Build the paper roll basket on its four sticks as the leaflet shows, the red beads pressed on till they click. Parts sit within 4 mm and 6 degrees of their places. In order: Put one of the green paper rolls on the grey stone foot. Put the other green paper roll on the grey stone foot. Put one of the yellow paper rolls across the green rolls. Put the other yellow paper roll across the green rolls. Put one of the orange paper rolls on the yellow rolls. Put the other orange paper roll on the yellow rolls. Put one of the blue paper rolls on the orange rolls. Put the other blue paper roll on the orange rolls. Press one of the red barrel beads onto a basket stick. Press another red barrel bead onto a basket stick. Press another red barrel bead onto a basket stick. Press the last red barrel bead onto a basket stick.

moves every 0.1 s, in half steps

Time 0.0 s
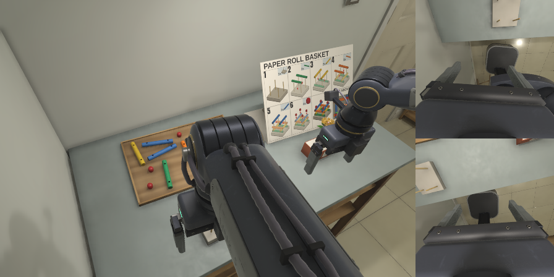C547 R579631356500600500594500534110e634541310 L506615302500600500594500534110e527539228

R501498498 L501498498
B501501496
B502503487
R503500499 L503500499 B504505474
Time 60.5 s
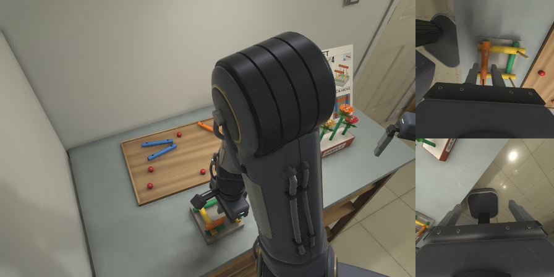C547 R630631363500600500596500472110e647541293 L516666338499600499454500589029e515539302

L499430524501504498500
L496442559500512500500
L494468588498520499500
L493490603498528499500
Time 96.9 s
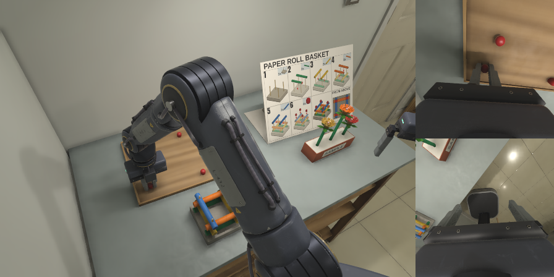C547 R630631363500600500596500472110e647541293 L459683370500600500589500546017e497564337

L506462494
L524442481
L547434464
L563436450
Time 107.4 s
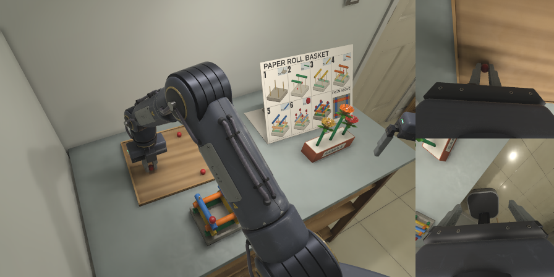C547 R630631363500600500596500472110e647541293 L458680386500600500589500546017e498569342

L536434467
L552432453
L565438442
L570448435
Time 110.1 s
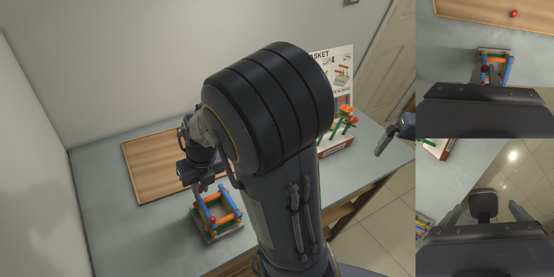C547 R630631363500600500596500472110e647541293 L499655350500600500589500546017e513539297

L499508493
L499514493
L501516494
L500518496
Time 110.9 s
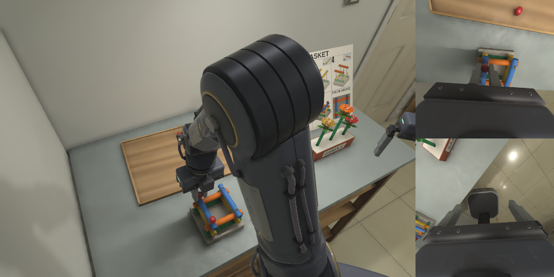C547 R630631363500600500596500472110e647541293 L499661349500600500588500547017e513540303

L501512498
L502514496
L502514496
L502516496
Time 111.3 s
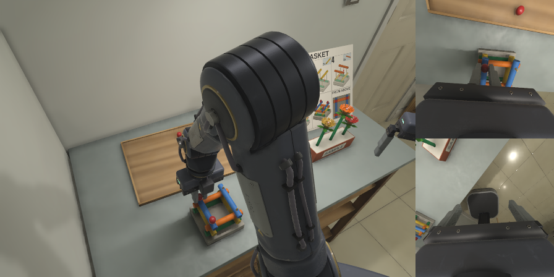C547 R630631363500600500596500472110e647541293 L499663349500600501588500547017e513540306

L500520496
L500522496
hold
hold
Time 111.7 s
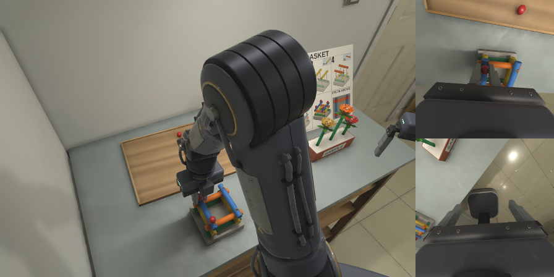C547 R630632363500600500596500472110e647541294 L499665349500600501588500547017e513541308

hold
L501506498
L501500498
L501496498
L501492498
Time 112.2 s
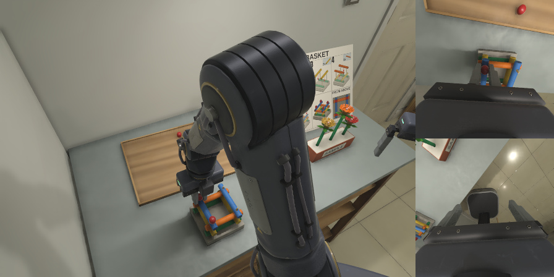C547 R630632363500600500596500472110e647541293 L499665349500600500588500547017e513541307

hold
hold
hold
L501498498
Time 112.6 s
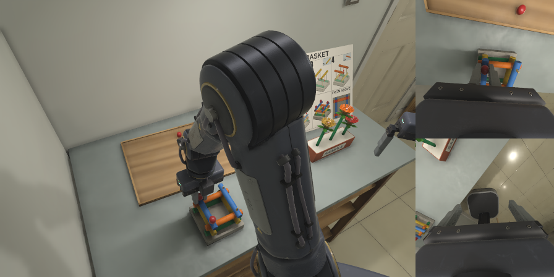C547 R630631363500600500596500472110e647541293 L499665349500600500588500547017e513541307

L501500498500500500514
hold
hold
hold
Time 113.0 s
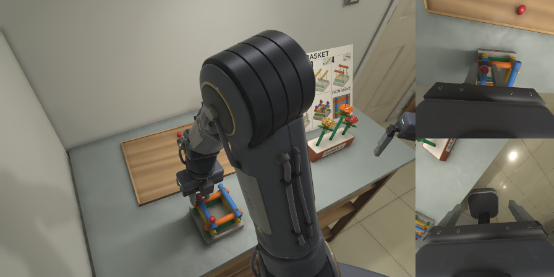C547 R630631363500600500596500472110e647541293 L499665349500600500588500547031e513541307

hold
hold
L501484498
L499468502
L494456524
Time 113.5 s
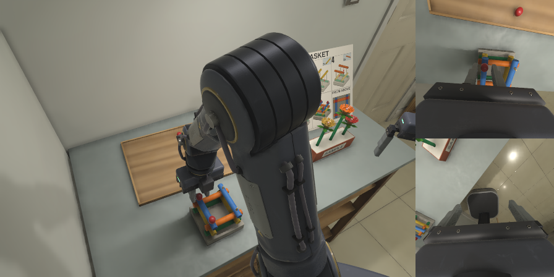C547 R630631363500600500596500472110e647541293 L499660350500600500588500547031e513540304

L488454552
L480470580
L475490593
L473504599
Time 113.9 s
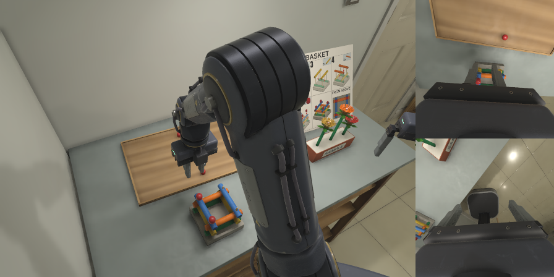C547 R630632363500600500596500472110e647541293 L494656368500600500588500547031e513542312

L473510599
L474514600
L475516602
L474518600
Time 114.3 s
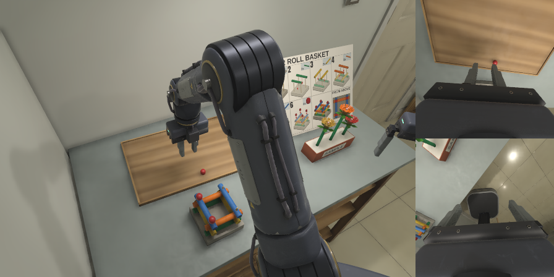C547 R630631363500600500596500472110e647541293 L488659389500600499588500547031e513550330

L474520600
L474524597
L474526595
L475530598
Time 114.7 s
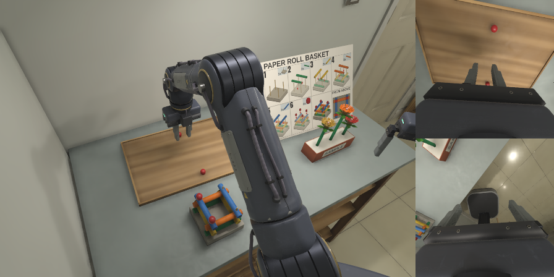C547 R630631363500600500596500472110e647541293 L483665411500600499588500547031e511565347

L476532592
L478534579
L483530561
L491524538
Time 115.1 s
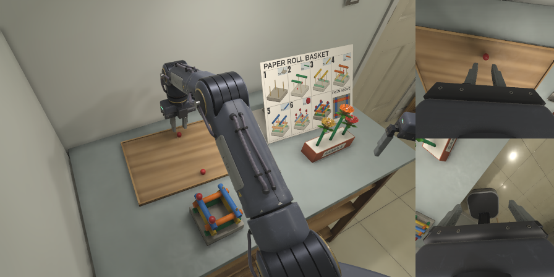C547 R630631363500600500596500472110e647540293 L478672427500600499588500547031e509584359

L497518519
L499510506
hold
hold
hold
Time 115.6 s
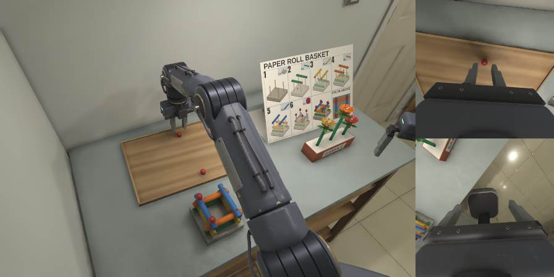C547 R630631363500600500596500472110e647540293 L478674428500600500588500547031e509588361

hold
hold
L501496498
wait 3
L502510496
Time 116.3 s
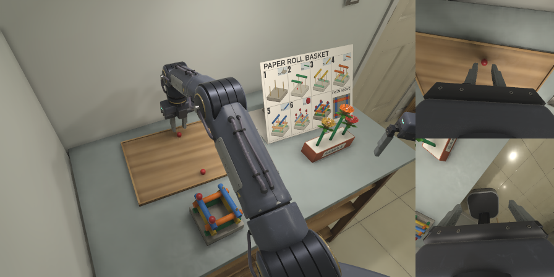C547 R630631363500600500596500472110e647541293 L478674428500600500588500547031e509588361

L502522496
L502532496
L501534498
L501528498
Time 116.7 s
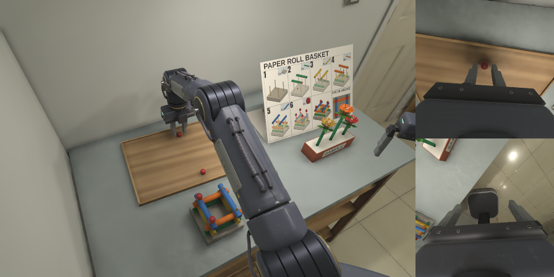C547 R630631363500600500596500472110e647541293 L478680428500600500588500547031e508591362

L501516498
L501504498
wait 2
L502498496500500500469
hold
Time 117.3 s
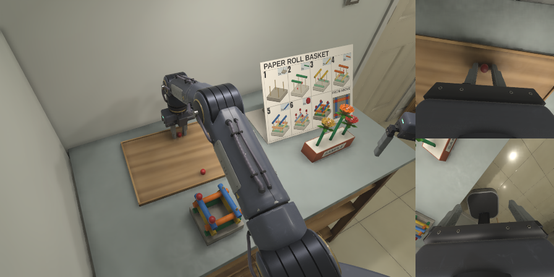C547 R630631363500600500596500472110e647540293 L478683428500600500588500547031e508593362

L501496498
L501496498
hold
hold
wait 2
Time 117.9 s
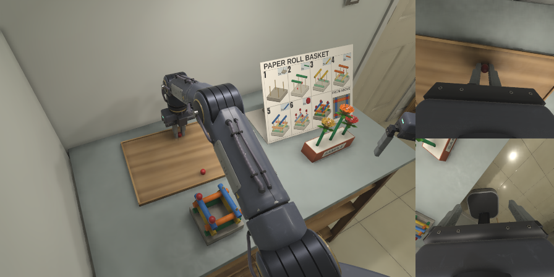C547 R630631363500600500596500472110e647541293 L478683428500600500588500547017e508593362

L501484498
L504466493
L514448473
L526438451
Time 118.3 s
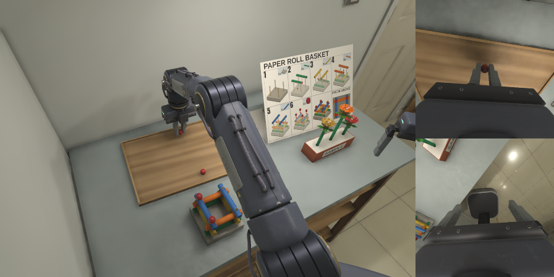C547 R630631363500600500596500472110e647541293 L480676425500600500588500547017e509587360

L537440429
L544450417
L547456412
L547460412
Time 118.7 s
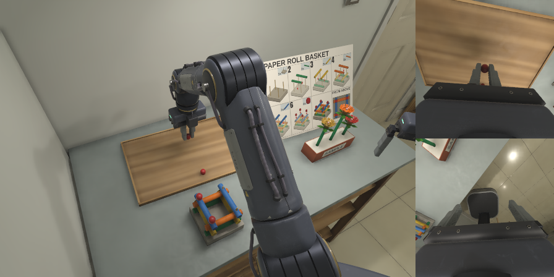C547 R630631363500600500596500472110e647541293 L489666408500600501588500547017e513566349

L549462408
L549466408
L548468410
L548470410
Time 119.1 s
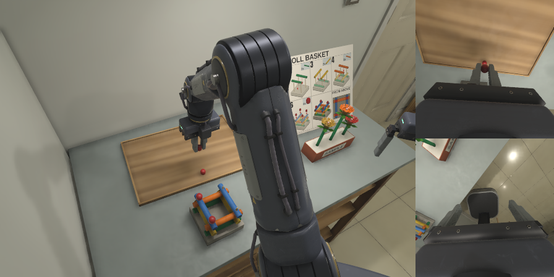C547 R630631363500600500596500472110e647541293 L499659389500600501588500547017e516551333

L549472408
L548474410
L551476407
L548482410
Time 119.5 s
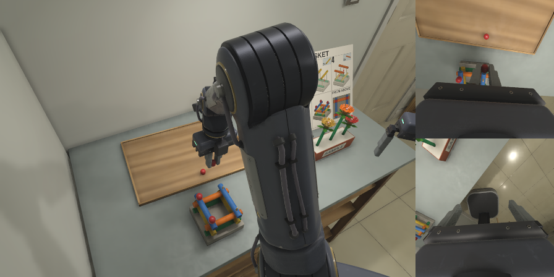C547 R630631363500600500596500472110e647541293 L509654370500600501588500547017e516542315

L542490420
L535496435
L523504456
L513510475
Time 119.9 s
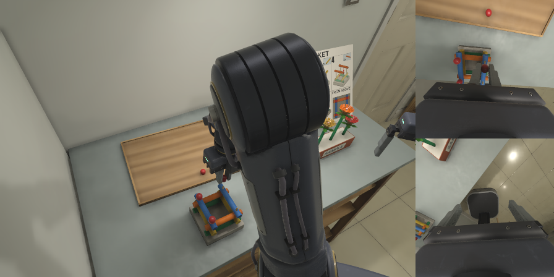C547 R630631363500600500596500472110e647541293 L515654358500600500588500547017e515539303

L506508489
hold
hold
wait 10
L500504500
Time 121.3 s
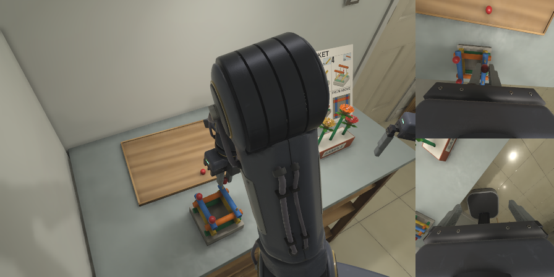C547 R630631363500600500596500472110e647541293 L516655358500600500588500547017e515539303

L500510500
L500516500
L501518498
L502516496
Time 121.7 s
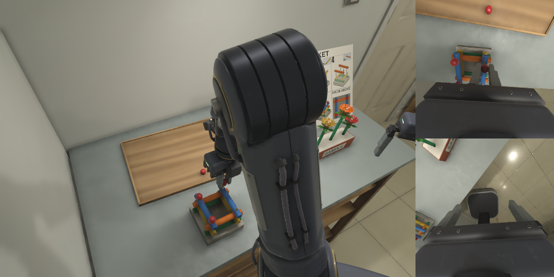C547 R630631363500600500596500472110e647541293 L516658358500600500588500547017e515540307

L500512496
L499510497
L501510498
L501512498
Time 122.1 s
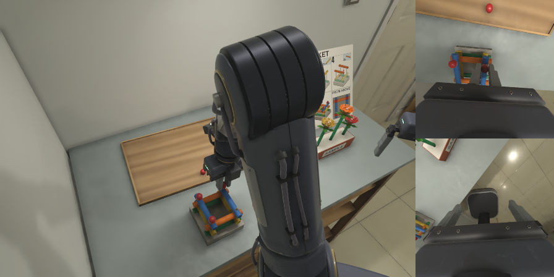C547 R630631363500600500596500472110e647541293 L516661358500600500588500547017e516540310

L501514498
L501514498
L501514498
L502518496
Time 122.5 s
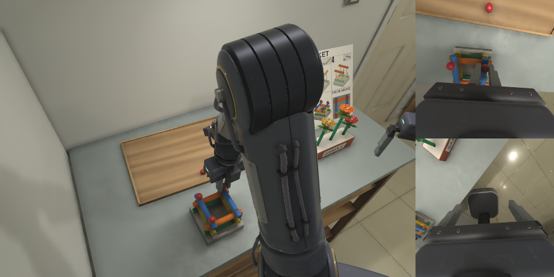C547 R630631363500600500596500472110e647540293 L516663358500600500588500547017e516541312

L502522496
hold
hold
hold
L501506498
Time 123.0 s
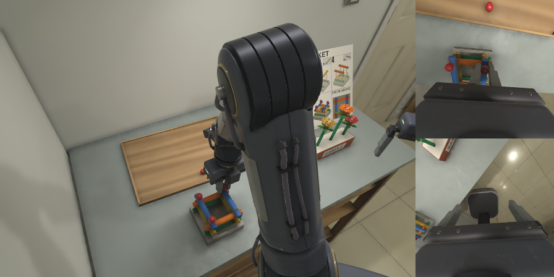C547 R630632363500600500596500472110e647541294 L516664358500600500588500547017e517541314

L501502498
L501496498
L501494498
L501492498
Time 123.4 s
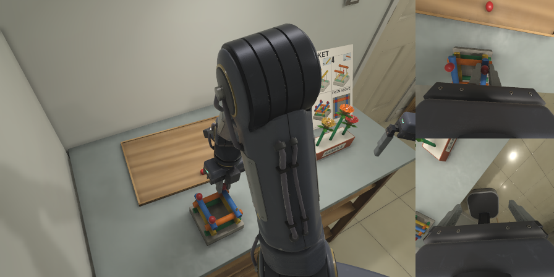C547 R630631363500600500596500472110e647541293 L516664358500600500588500547017e517541313

hold
hold
hold
L501498498
L501500498500500500514
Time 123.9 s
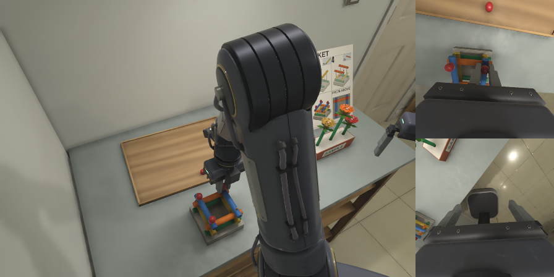C547 R630631363500600500596500472110e647541293 L516664358500600500588500547017e517541313

L501500498
hold
hold
hold
hold
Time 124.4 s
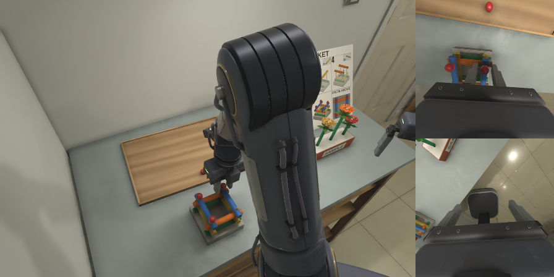C547 R630631363500600500596500472110e647541293 L516664358500600500588500547031e517541314

L500484496
L497468501
L488456523
L476460546
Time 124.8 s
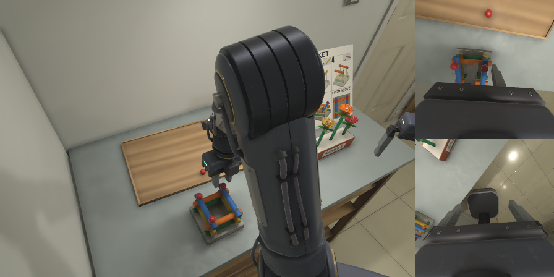C547 R630631363500600500596500472110e647541293 L514658362500600500588500547031e516540310

L463482569
L458512580
L458538580
L462554572
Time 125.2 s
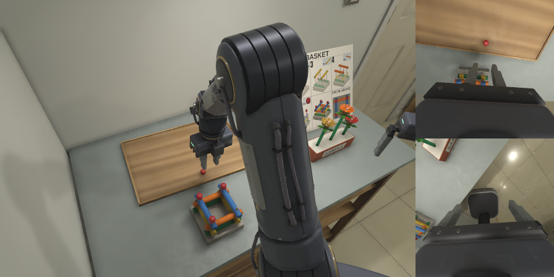C547 R630632363500600500596500472110e647541293 L505662378500600499588500547031e517545323

L470560552
L479558534
L492544516
L498528504
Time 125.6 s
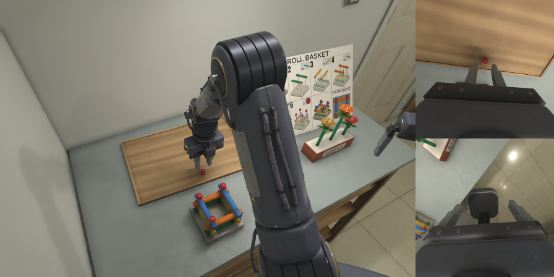C547 R630631363500600500596500472110e647541293 L501673385500600499588500547031e516553337

L500512500
hold
hold
hold
L502510496
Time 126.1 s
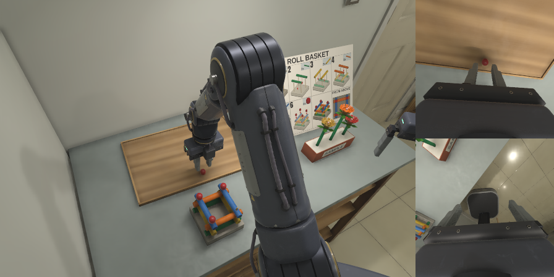C547 R630631363500600500596500472110e647541293 L501674385500600500588500547031e515554338

L502524496
L501532498
L501534498
L503526499
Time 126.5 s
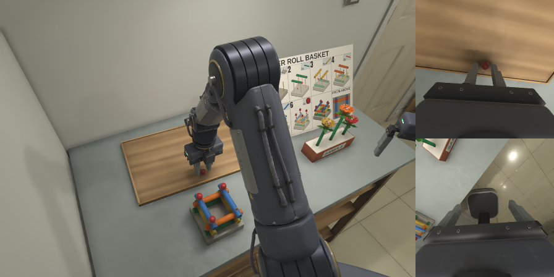C547 R630631363500600500596500472110e647541293 L501681385500600500588500547031e515558342

L501516498
L501506498
hold
hold
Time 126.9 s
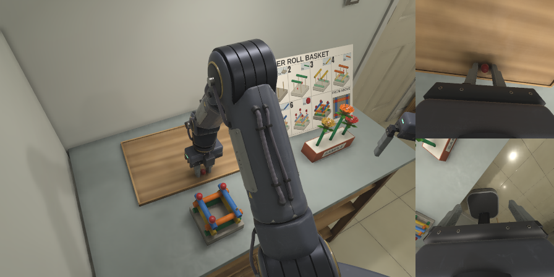C547 R630631363500600500596500472110e647541293 L501683385500600500588500547031e515559343

L502498496500500500469
hold
hold
hold
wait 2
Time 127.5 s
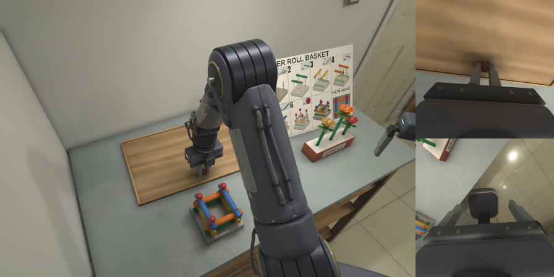C547 R630631363500600500596500472110e647541293 L501683385500600500588500547017e515559343

hold
hold
L501482498
L501464498
L505436491
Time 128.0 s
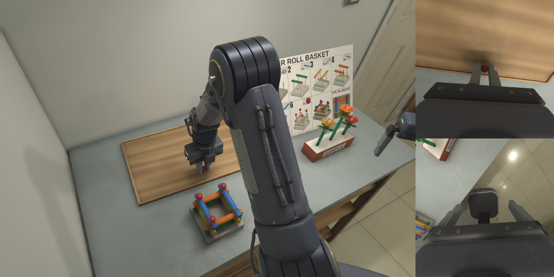C547 R630631363500600500596500472110e647541293 L501678385500600500588500547017e515557341

L510418481
L520410463
L527418444
L537430431
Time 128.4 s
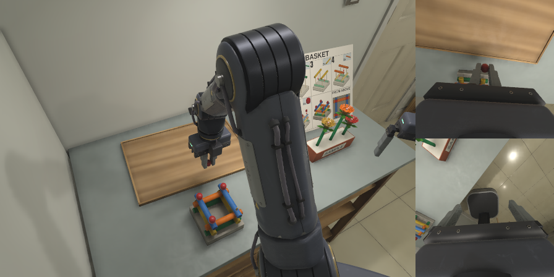C547 R630631363500600500596500472110e647541293 L506660376500600500588500547017e517546326

L542442420
L546456413
L547466407
L547478407
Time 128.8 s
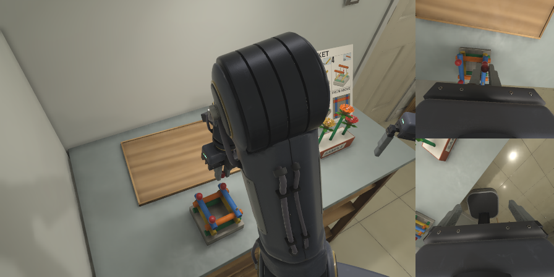C547 R630631363500600500596500472110e647541293 L515652358500600500588500547017e515539303

L549490408
L544502417
L536510433
L522516458
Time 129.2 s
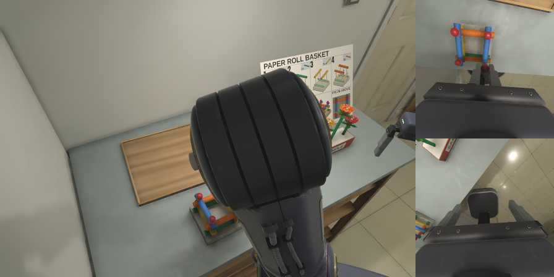C547 R630631363500600500596500472110e647541293 L524653342500600500588500547017e511539288

L511518479
L505510491
hold
hold
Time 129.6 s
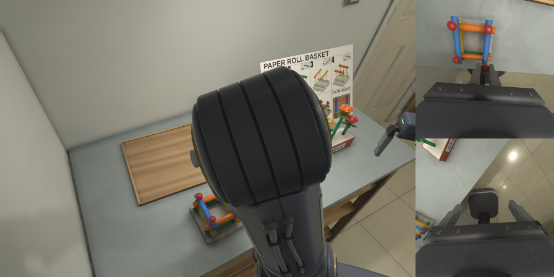C547 R630631363500600500596500472110e647541294 L525655341500600500588500547017e511539289

hold
hold
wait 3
L502506496
L503512495500502500500
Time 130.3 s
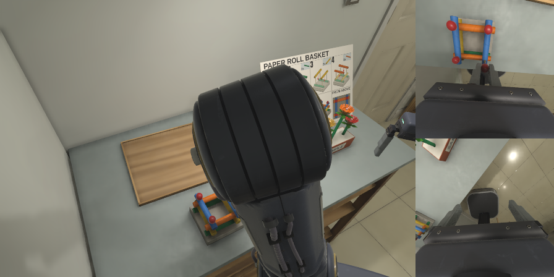C547 R630631363500600500596500472110e647541293 L525656341500600500589500547017e511539289

L503516495
L501516498
L501516498
L501514498
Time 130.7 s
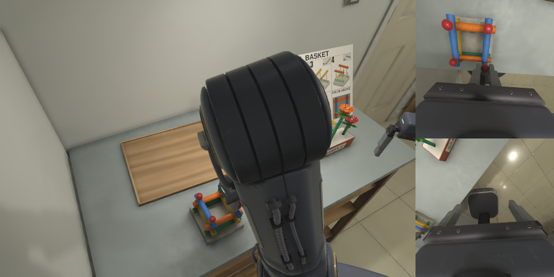C547 R630631363500600500596500472110e647541293 L525659341500600499589500546017e512539294

L502512496
L499510497
L499512497
L501514498
